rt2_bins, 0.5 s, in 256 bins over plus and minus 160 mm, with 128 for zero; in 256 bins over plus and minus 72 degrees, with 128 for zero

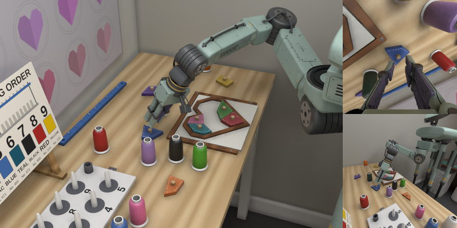R 687 133 69, 45 13 -88, 27 92 27, 25. Base. Camera 41 964 829, 47 -67 -58, -83 -56 -2

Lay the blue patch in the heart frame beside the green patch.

0 140 132 111 115 170 125 201 128 128 128
